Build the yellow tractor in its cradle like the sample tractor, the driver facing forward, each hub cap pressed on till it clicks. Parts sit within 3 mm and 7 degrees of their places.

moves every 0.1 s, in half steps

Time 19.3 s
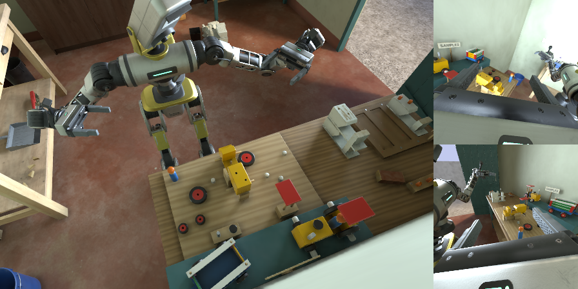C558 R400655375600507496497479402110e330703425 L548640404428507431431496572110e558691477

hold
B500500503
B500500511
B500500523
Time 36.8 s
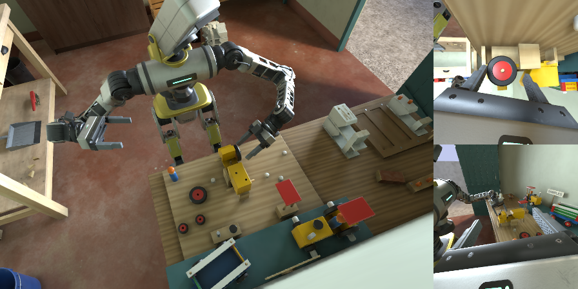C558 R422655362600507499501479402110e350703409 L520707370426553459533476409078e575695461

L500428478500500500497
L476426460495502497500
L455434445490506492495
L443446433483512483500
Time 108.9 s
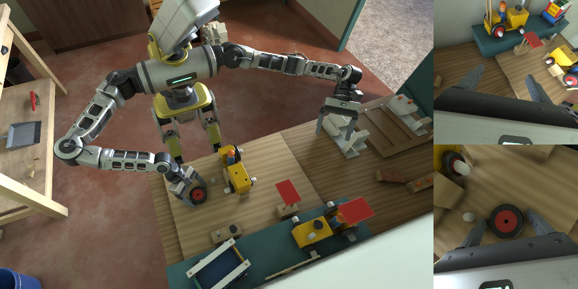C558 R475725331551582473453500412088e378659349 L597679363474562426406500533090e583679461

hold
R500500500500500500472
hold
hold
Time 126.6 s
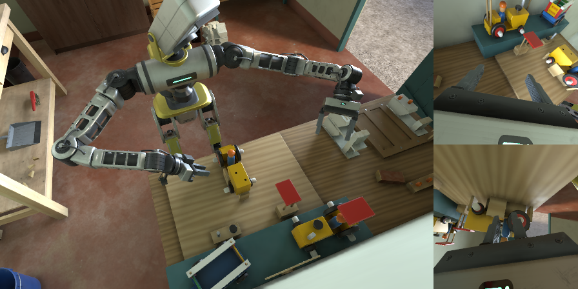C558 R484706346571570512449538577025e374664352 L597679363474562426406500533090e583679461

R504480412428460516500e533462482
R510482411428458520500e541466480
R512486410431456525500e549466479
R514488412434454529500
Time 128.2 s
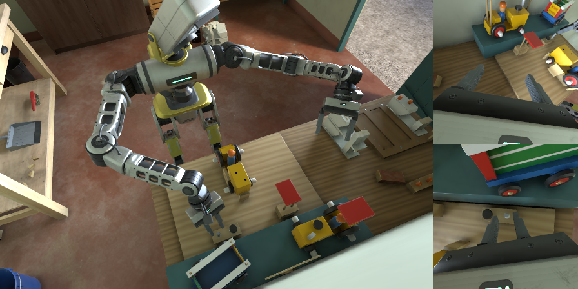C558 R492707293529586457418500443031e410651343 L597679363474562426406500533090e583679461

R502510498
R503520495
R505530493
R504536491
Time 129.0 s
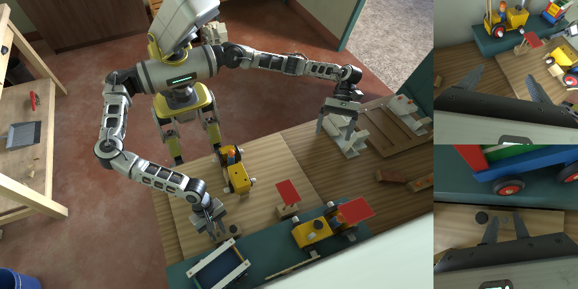C558 R494717291529586458418500443031e413656344 L597679363474562426406500533090e583679461

hold
hold
R500500500500500500469
hold
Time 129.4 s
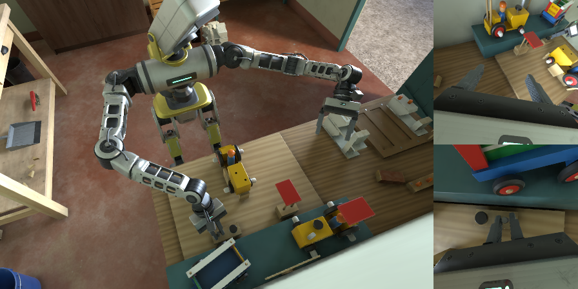C558 R494717291529586457418500443011e413656344 L597679363474562426406500533090e583679461

hold
hold
hold
hold
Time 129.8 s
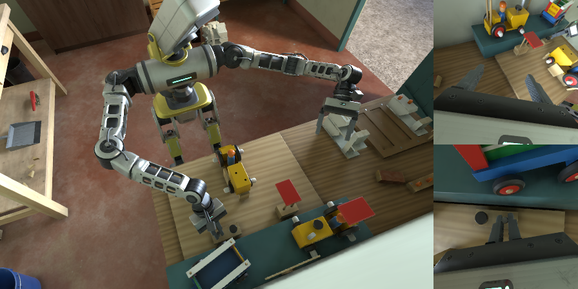C558 R494717291529586458418500443011e413656344 L597679363474562426406500533090e583679461

hold
R500492500
R500484500
R500476500e498480500 Le500500500
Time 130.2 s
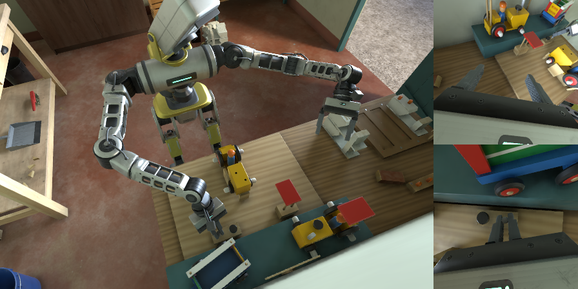C558 R494715291529586458418500443011e413655344 L597679363474562426406500533090e583679461

R500468500500498500500
R503454506500494500500
R506446511500490502500
R517438525502482502500
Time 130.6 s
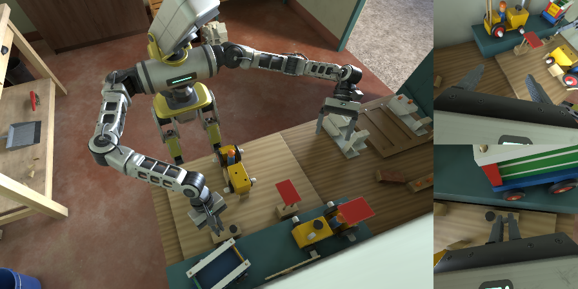C558 R495704293531586459421499439011e412650344 L597679363474562426406500533090e583679461

R524436540502476502500
R533438555503468504500
R541440566503464504500
R549446574502462502500
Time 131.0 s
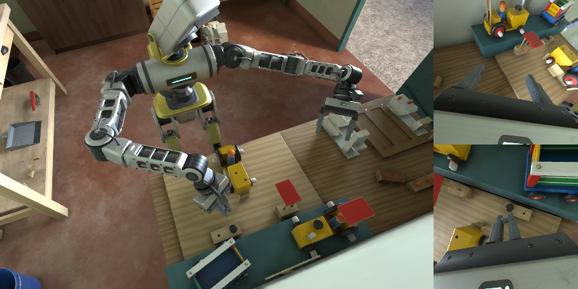C558 R503690306538587469439499421011e413644344 L597680363474562426406500533090e583679461

R551454578502462500500
R552462580502462500500
R550468582500462498500
R547484579500464498500
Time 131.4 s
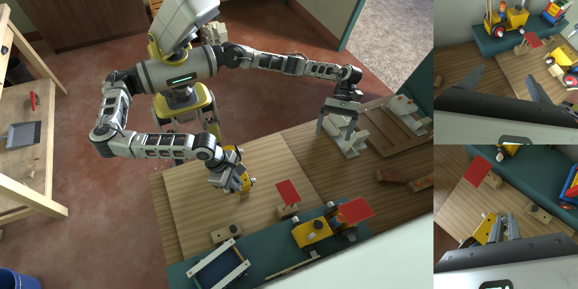C558 R514683323546587482464499407011e417641345 L597680363474562426406500533090e583679461

R544500571500466498500
R535516555499474496500
R523524536499482496500
R509522517500490498500
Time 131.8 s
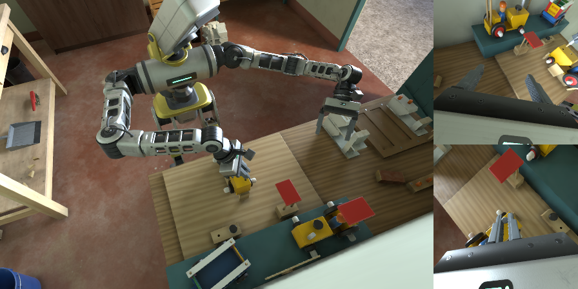C558 R521686334550586490481499402011e421643346 L597679363474562426406500533090e583679461

R503518506
hold
hold
R500500500
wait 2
R500504498
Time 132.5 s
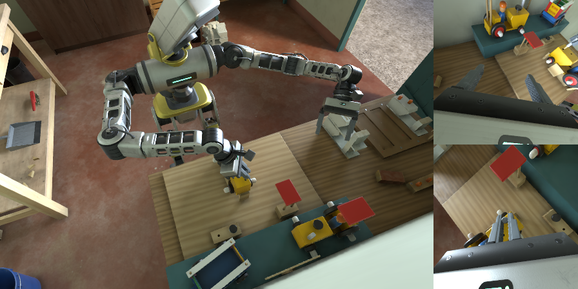C558 R521688334550586490482500402011e421645345 L597679363474562426406500533090e583679461

R500506498
R500508498
R500510498
R500512500
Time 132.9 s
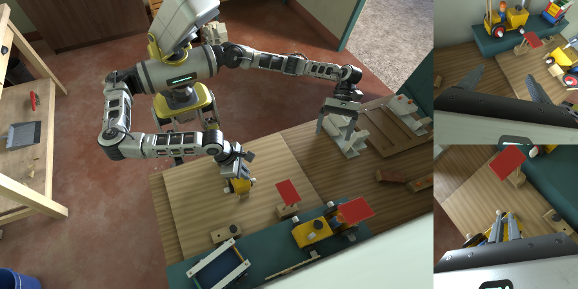C558 R521689334550586490482500402011e421645345 L597679363474562426406500533090e583679461

R500512500
R500510500
R500510500
R500510500
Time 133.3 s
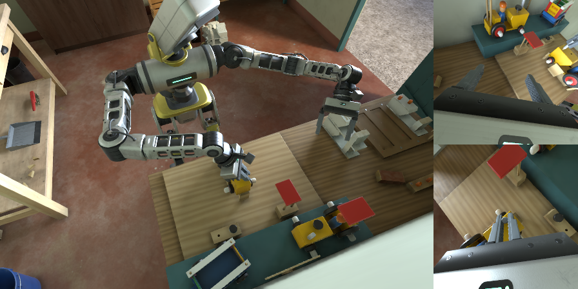C558 R521692334550586490482500402011e421647345 L597679363474562426406500533090e583679461

R500510500
R500510500
R500508500
R500506500
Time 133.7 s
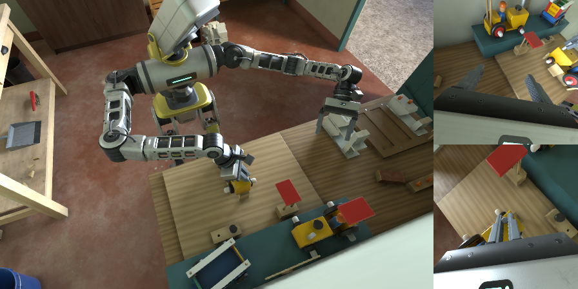C558 R521694334550586490482499402011e421648345 L597679363474562426406500533090e583679461

hold
hold
R500504500
R500502500502500500511
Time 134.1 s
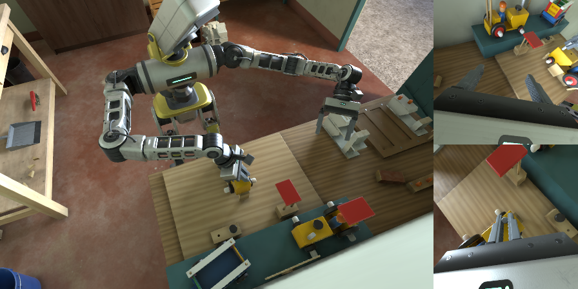C558 R521694334551586490482499402011e421648345 L597679363474562426406500533090e583679461

hold
R500498500500500500500
R500498500
R500498500
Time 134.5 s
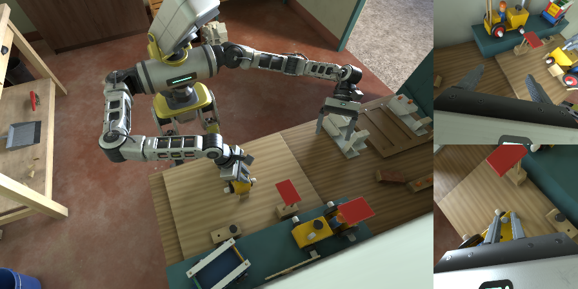C558 R521694334551586491482500402022e421648345 L597680363474562426406500533090e583679461

R498492500
R494482499
R487466496500502500500
R482458489500506502500
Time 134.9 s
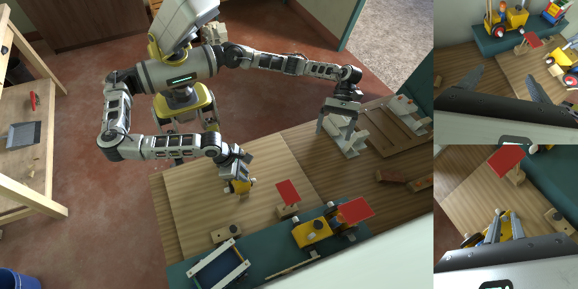C558 R519690334550586490481500402022e420646345 L597679363474562426406500533090e583679461

R474462472500512502500
R467476455500516502511e476480501
R464500438500522500500
R466524427500526500513
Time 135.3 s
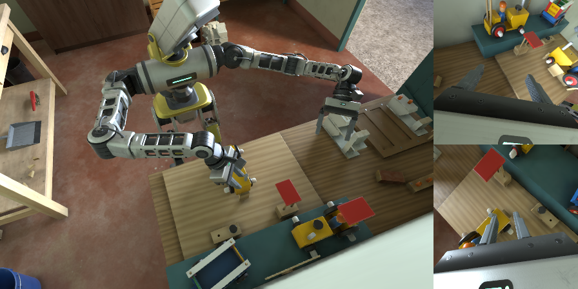C558 R513685324548586484469500405033e415642345 L597680363474562426406500533090e583679460

R467542423500528500500
R471552424500526500500
R476560427500526500500
R482564434498526500500
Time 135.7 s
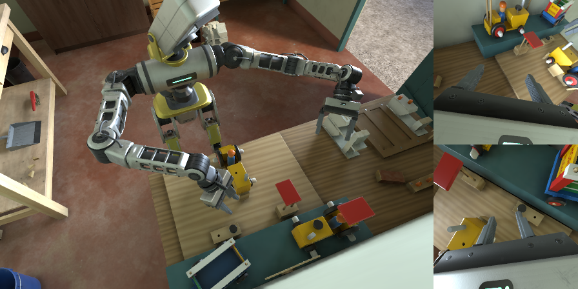C558 R506695308544586475450500413043e413648344 L597679363474562426406500533090e583679461

R488564447498524500500
R494558458500520498503
R499544474500512498500
R501528486498506500500
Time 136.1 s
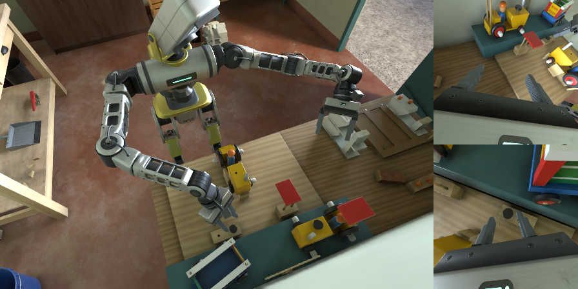C558 R504708298540586469438500421046e416654344 L597680363474562426406500533090e583679461

R501514494
R500504498500502500500
hold
hold
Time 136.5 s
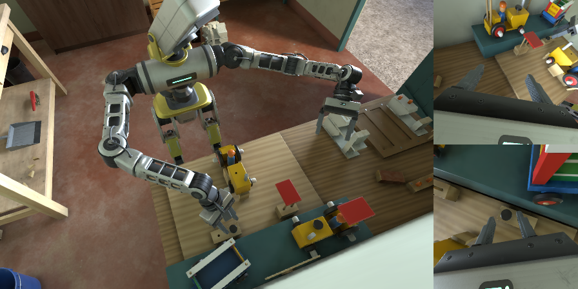C558 R504710297540586468437500422046e417655344 L597679363474562426406500533090e583679461

R504508499
R506518497
R507530495500500498500
R509534492
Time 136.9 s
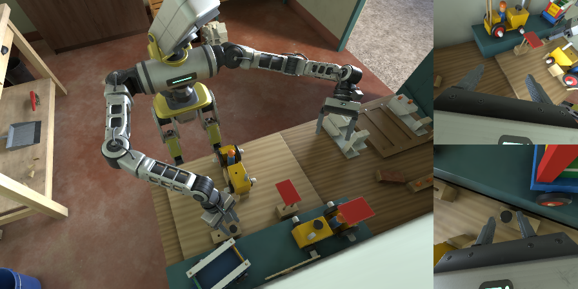C558 R506715297540586468437500422046e418657344 L597679363474562426406500533090e583679460

R507532495
R505524495
R504514497
hold
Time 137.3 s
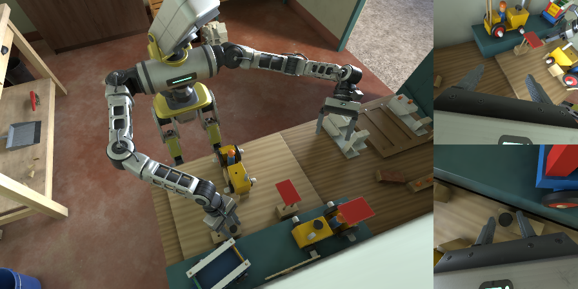C558 R507719296540586468437500422046e421660345 L597679363474562426406500533090e583679460

R500502500
R500500500500500500471
hold
R500500500
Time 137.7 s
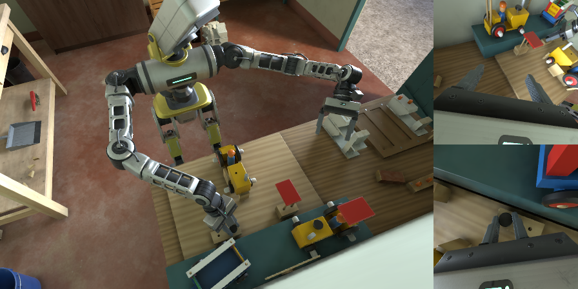C558 R507719296540586468437500422027e421660345 L597679363474562426406500533090e583679460

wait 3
R500494500
R500486500
R500476500
R500466500
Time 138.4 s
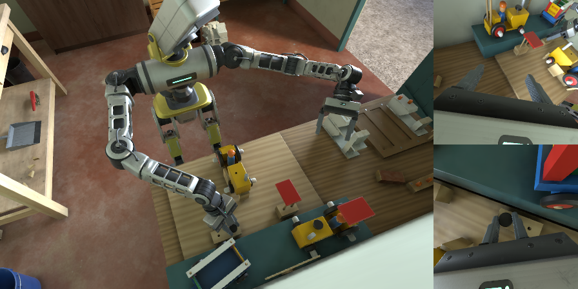C558 R507716296540586468437500422027e420659345 L597679363474562426406500533090e583679460

R501456504500498500500
R500448510500496500500
R502442522500492502500
R505436536500490502500
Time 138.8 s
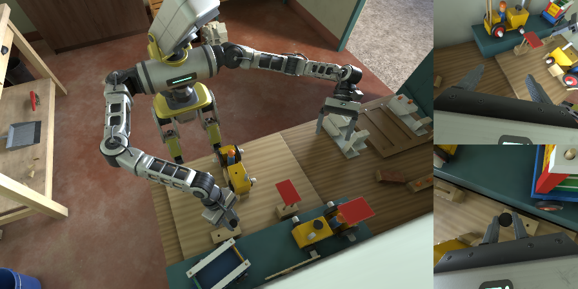C558 R507705298541586469440500420027e419653344 L597679363474562426406500533090e583679460

R506434554500486500500
R509438570502484500500e480458502
R511444579502482500500
R510450584502482500500
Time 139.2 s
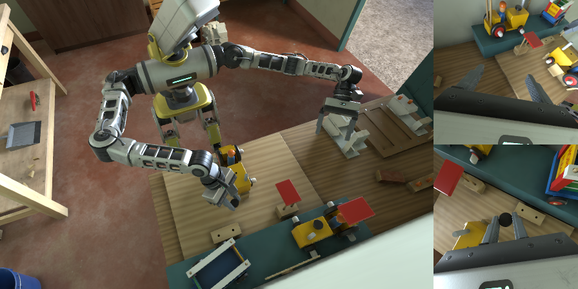C558 R509691313545586474449500414027e415645344 L597679363474562426406500533090e583679460

R510458588502482500500
R511466590500482500500
R510482586500484500500
R509500578502486500500
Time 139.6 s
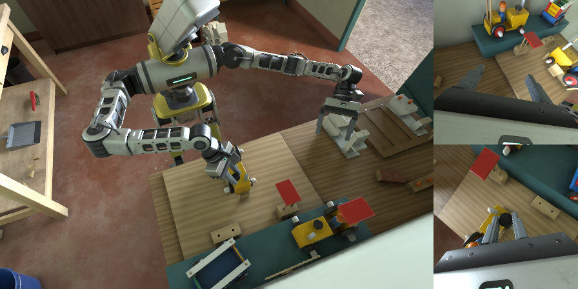C558 R511684332548586480461500408027e413640345 L597679363474562426406500533090e583679461

R507516560502488500500
R505524540500490500500
R504522520
R501516506
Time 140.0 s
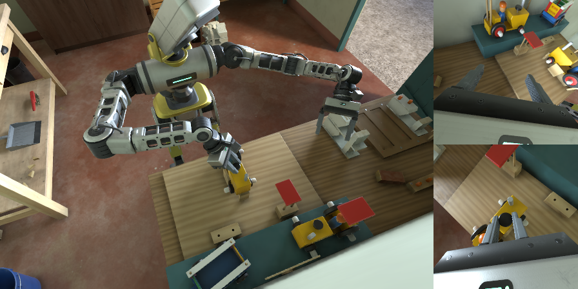C558 R512688341549586484467501405027e414641345 L597680363474562426406500533090e583679461

R500510500
hold
hold
hold
R500500498
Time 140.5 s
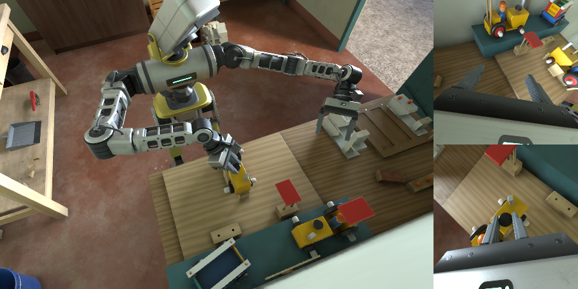C558 R512689341549586484467501405027e414642345 L597679363474562426406500533090e583679461

R499504496500500498500
R500508498
R500510500
R502508500
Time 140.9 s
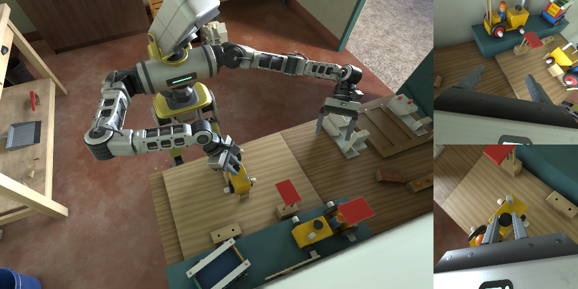C558 R512691341550585484467501405027e413643345 L597679363474562426406500533090e583679461

R500510500
R500510500
R500510500
R500510500
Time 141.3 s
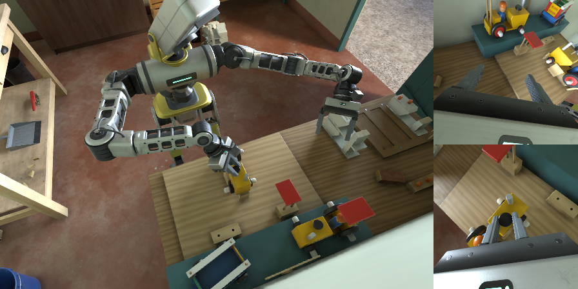C558 R512693341550585484467501405027e413644344 L597680363474562426406500533090e583679461

R500510500
R500510500
R500510500
R500510500
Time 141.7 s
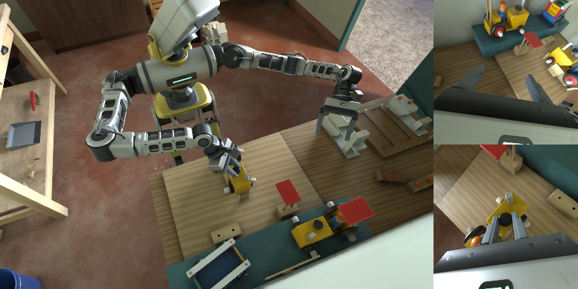C558 R512695341550585484467501405027e413645344 L597679363474562426406500533090e583679461

R500508500
R500506500
hold
hold
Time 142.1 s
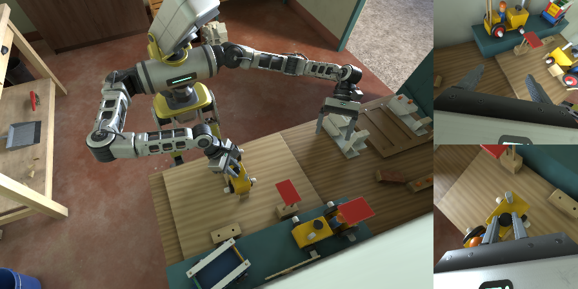C558 R512696341550585483467501405027e413645344 L597679363474562426406500533090e583679461

hold
hold
R500502500 L493492493504498501500
R500500500500500502512 L485484485511494502500
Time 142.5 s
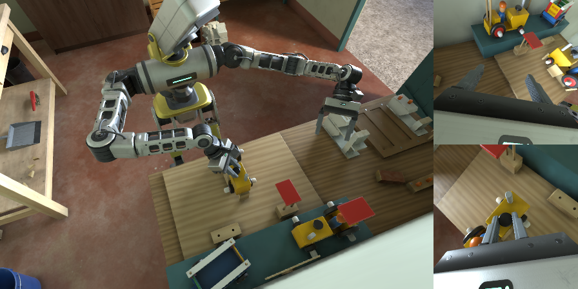C558 R512696341550585483467501405027e413645344 L596678362474563427405499532090e583679460

L470480471519490503500
R500498500 L455478458527484503494
R498490498 L441484444531480502500
R494480499 L432490433533476502494
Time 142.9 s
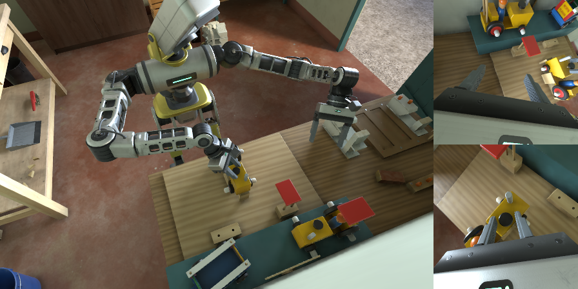C558 R512694341549585484467501405039e413645344 L585675352482577439402491519078e584674447

R486464501499498496500 L428498430535474502500
R478450500500494492504 L428504430535474500497
R462444493500490488500 L428512430532474498500
R448446485501486482519e417498503 L428518432532472498500e454470395
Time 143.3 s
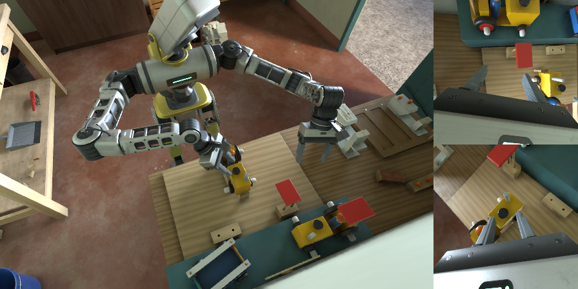C558 R506684340556581486473502404057e405642344 L570677336493591459401490496075e578670421

R436460475499480476500 L429528434532472496500e453458411
R427476467499478472521 L436534439529472494500e448458420
R422492462498478470500 L450542448525474493500
R421502460496478470506 L460546461519480494500
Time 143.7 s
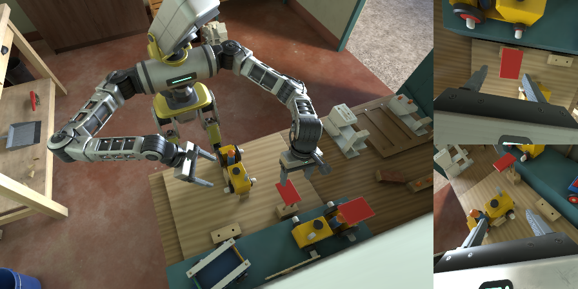C558 R489679333574567496490505401089e381650348 L557685324503598479403498475075e566662402

R423512460496480468500 L475540474512486498500
R427520461496480468500 L489530486506492499500
R439528467495482472500 L497516494
R450532473493484475500 L500506498502500500500
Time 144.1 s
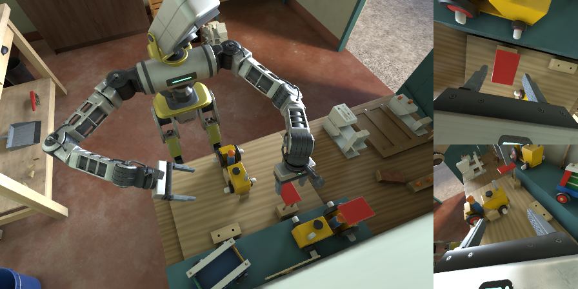C558 R474684325587549505504503400089e365663357 L554690321505598483405500469075e561662397

R468528482494488481500
R482522489498492488500
R493512497499496494500
R498504500
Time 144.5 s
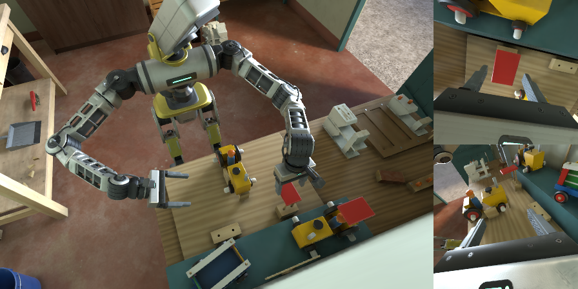C558 R470688323590542508509500400089e362669360 L554690321505599484405500469075e560662397

hold
hold
L500508500
L502518500498500500500
L502532500498498500500
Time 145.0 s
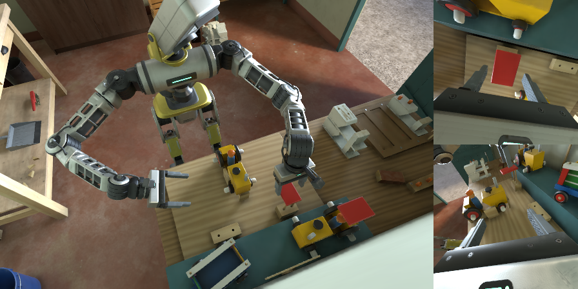C558 R470688323590542508509500400089e362669360 L554692321505598483405500470075e561663397

L502538498
L502534498
L502526498
L500514498
